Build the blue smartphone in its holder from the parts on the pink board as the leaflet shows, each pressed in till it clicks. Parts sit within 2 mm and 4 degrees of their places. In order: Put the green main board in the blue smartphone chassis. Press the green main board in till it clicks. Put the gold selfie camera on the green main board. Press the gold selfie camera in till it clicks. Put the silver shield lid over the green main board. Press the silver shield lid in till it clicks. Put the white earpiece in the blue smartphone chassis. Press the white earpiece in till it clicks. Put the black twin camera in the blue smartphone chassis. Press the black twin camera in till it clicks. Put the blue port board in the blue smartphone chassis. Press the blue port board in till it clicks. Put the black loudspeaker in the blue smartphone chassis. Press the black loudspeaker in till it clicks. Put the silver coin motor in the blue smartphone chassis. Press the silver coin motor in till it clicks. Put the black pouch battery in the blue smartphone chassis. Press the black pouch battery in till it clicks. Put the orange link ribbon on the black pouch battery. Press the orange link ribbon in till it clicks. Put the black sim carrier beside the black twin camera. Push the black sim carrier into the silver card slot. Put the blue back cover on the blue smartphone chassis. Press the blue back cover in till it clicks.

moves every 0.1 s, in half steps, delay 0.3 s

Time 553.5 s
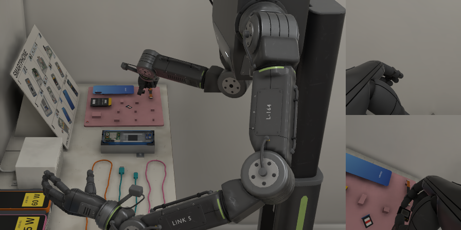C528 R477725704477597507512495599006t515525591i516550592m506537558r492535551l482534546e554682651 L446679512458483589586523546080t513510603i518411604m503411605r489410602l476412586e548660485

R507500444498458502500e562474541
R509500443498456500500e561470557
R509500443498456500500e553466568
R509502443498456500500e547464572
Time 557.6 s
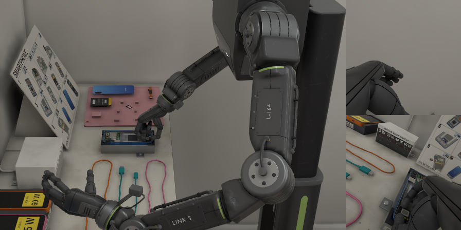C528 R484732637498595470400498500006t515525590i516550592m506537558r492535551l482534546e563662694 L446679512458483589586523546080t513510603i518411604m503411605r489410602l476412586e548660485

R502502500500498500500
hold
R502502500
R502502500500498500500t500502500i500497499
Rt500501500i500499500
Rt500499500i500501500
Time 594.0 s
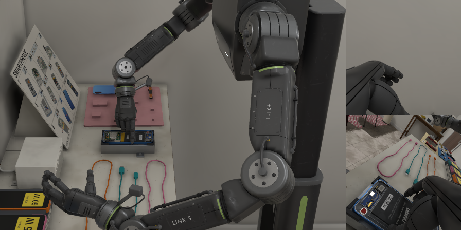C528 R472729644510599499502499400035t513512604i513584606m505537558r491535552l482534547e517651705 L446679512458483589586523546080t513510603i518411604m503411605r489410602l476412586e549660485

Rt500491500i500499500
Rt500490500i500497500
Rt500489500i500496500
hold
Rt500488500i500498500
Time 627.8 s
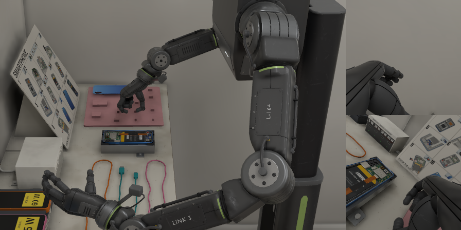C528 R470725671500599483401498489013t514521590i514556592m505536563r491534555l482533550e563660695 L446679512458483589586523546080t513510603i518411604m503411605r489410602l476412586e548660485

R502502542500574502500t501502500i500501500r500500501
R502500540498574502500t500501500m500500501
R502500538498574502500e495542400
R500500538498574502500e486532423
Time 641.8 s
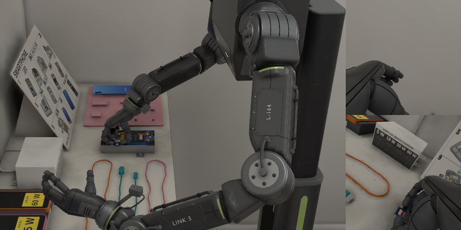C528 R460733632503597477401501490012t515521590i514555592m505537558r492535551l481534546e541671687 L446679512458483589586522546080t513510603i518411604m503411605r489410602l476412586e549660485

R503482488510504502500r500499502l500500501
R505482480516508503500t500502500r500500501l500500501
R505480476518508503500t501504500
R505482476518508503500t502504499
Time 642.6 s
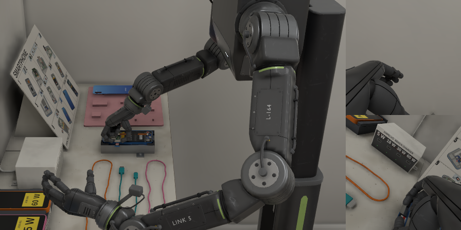C528 R461729628501599489400500496011t514523591i514556592m505536562r492534555l482533550e543675681 L446679512458483589586522546080t513510603i518411604m503411605r489410602l476412586e549660485

hold
hold
Rt510505502i499507503m500500505r500500501
Rt529519500i500528507m499509527r500500513l500499503
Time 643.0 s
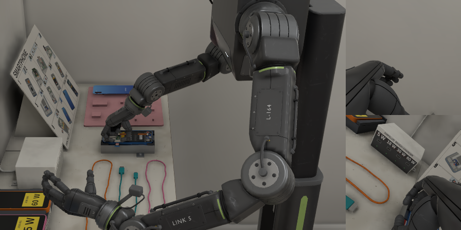C528 R461728627500600491400500497010t515523590i514556592m505537562r492534555l482533550e544676679 L446679512458483589586523546080t513510603i518411604m503411605r489410602l476412586e548660485

Rt538534491i503549500m498544543r497522540l497506525
Rt529545478i507548490m499581523r494565539l489536537
Rt506546472i507531486m500580494r494582513l482565519
Rt492533477i505513491m500548480r497561489l486558499
Rt490517488i503505495m500511493l497535485
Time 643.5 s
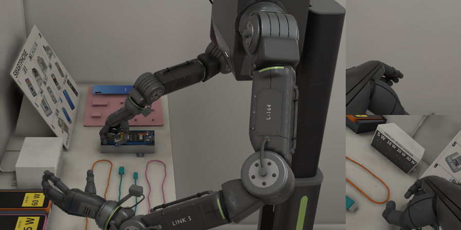C528 R461728627500600491400500497025t555554584i517604594m504580607r489556597l479540577e544676679 L446679512458483589586522546080t513510603i518411604m503411605r489410602l476412586e549660485

Rt494504499i499495505m500494505r500508493
Rt498489508i493468520m499460517r500485509l501498502
Rt492476512i492442522m500426499r503441511l505466513
Rt483465508i496435511m501427471r506420482l513438497
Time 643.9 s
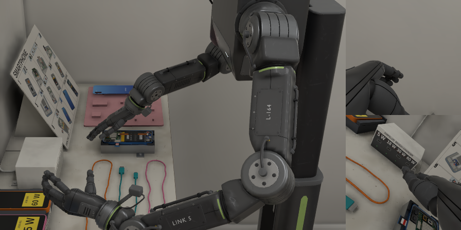C528 R461728627500600491400500497020t549586562i521616586m504622592r485617586l466600575e544676679 L446679512458483589586522546080t513510603i518411604m503411605r489410602l476412586e549660485

Rt474464497i500454500m502456460r506440460l513442472
Rt480474495r503477462l503469466
Rt488486497i500493498l504493480
Rt495495498m500499495r500500494l503500494
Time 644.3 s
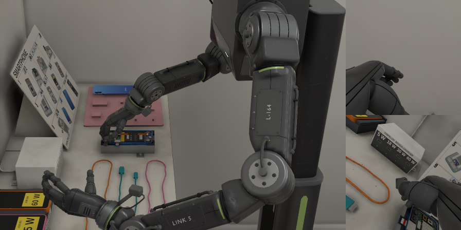C528 R461728627500600491400500497000t535559574i514553608m504543582r490543585l477549581e544676679 L446679512458483589586522546080t513510603i518411604m503411605r489410602l476412586e549660485

R502500500r500500497l502500496
R502506502t499499499
R502514502500500498500t499499499
R502518504
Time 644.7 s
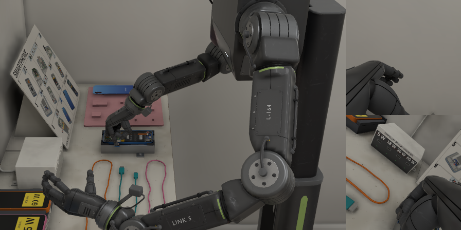C528 R461728627500600491400500497000t519538569i514541605m505536563r492534556l481532552e544676679 L446679512458483589586522546080t513510603i518411604m503411605r489410602l476412586e548660485

R502518504t499500499
R502514504t499500500
R502508508
R501502514
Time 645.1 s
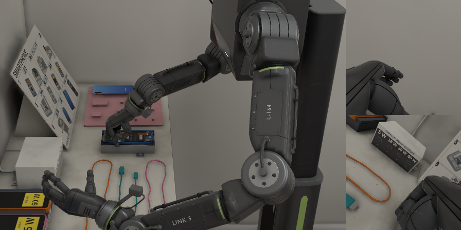C528 R461730627501600491400501497000t518537568i515540604m505536562r492534555l482532550e543676679 L446679512458483589586522546080t513510603i518411604m503411605r489410602l476412586e549660485

R501498520
R501496520
R501494520
R501496518
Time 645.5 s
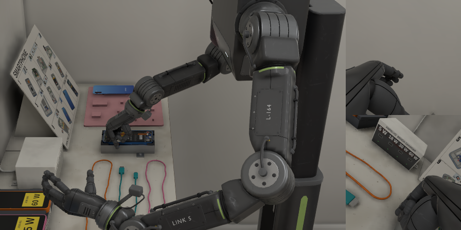C528 R461732628501600491400501497000t518537568i515539604m505536562r492534555l482532550e544676680 L446679512458483589586522546080t513510603i518411604m503411605r489410602l476412586e549660485

R501498518
R501500518
R501502518
R501504518
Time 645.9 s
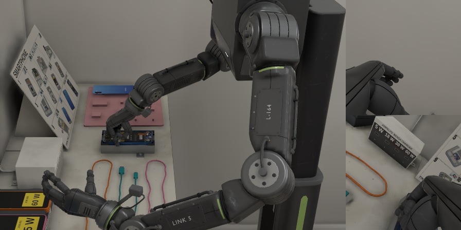C528 R461731631501600491400501497000t518537568i515539604m505536562r492534555l482532550e544675682 L446679512458483589586523546080t513510603i518411604m503411605r489410602l476412586e548660485

R501504522
hold
hold
R502504510
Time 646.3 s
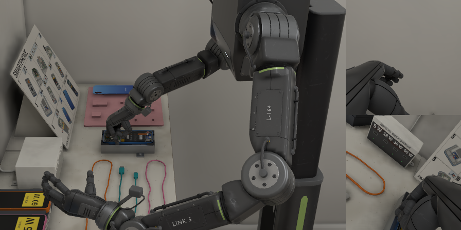C528 R461731632501600491400500496000t518537568i515539604m505536562r492534555l482532550e544674683 L446679511457482589586522546080t513510603i518411604m503411605r489410602l476412586e549660485

R502502502i499503501
R502500494
R503496488
R503486484i499503501
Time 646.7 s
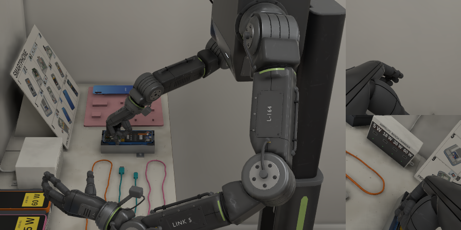C528 R461731633501600491400500497000t518537568i515539604m505536562r492534555l482532550e544674683 L446679511458483589586522546080t513510603i518411604m503411605r489410602l476412586e549660485

R501476484i499503501
R501478488i499500500
Ri500499500
hold
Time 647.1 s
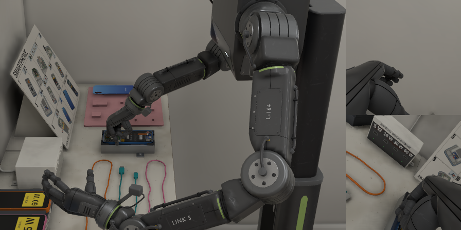C528 R461730631501600491400501497000t518537568i514541605m505536562r492534555l482532550e544675681 L445679512458483589586523545080t513510603i518411604m503411605r489410602l476412586e548660485

Ri500499500
hold
hold
R502494500
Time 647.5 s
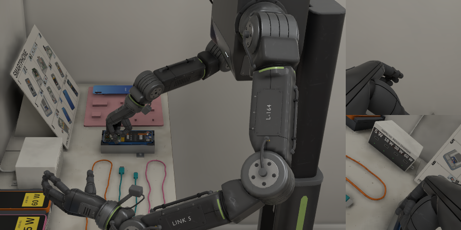C528 R461728630501600491400501497000t518537568i514541605m505536562r492534555l482532550e544675681 L446679512458483589586523546080t513510603i518411604m503411605r489410602l476412586e548660485

R502490500
R502490502
hold
hold
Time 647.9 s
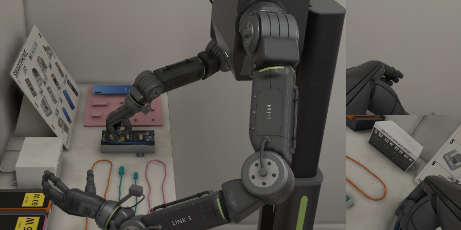C528 R461727630501600491400501497000t518537568i514540604m505536562r492534555l482532550e544675681 L446679512458483589586522546080t513510603i518411604m503411605r489410602l476412586e549660485

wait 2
Rt500500506i499508502
Rt499493524i498524504
Rt496473535i497539501
Rt495457527i499540497
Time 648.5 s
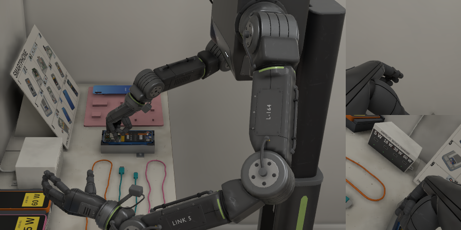C528 R461727630501600491400501497000t518537569i514541605m505536562r492534555l482532550e544675681 L446679512458483589586522546080t513510603i518411604m503411605r489410602l476412586e548660485

Rt497462512i500527496
Rt499476500l501501500
hold
hold
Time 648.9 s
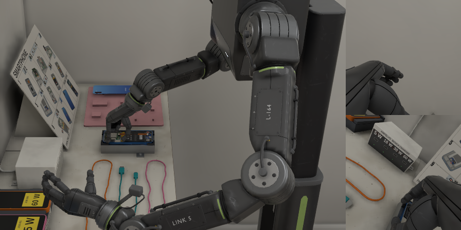C528 R461727630501600491400501497039t513505605i512579607m505536562r492534555l482532550e544675681 L446679512458483589586522546080t513510603i518411604m503411605r489410602l476412586e548660485

hold
hold
hold
hold
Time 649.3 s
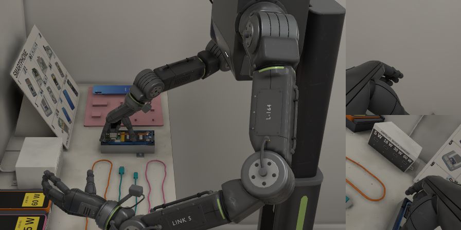C528 R461727630501600491400501497060t513489603i512589604m505536562r492534555l482533550e544675681 L446679512458483589586522546080t513510603i518411604m503411605r489410602l476412586e548660485

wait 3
R500498502500502500500
R499494514498506500500e500494510
R497488530496512500500t500503501i500498501
R497490554492522500500
R496494578490530502500
R495498600486540503500
R494498620484548505500
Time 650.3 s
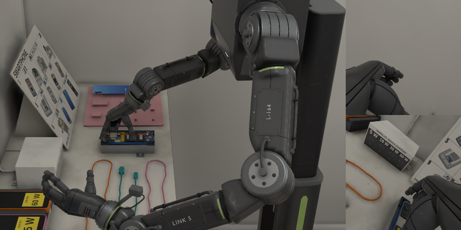C528 R461725634500599490400501503057t513491604i512587604m505536562r492534555l482533550e545674683 L446679512458483589586522546080t513510603i518411604m503411605r489410602l476412586e548660485

R490500637482556505500
R489500649482560507500e541482516
R489502655482564509500e537486510
R489500659482566511500
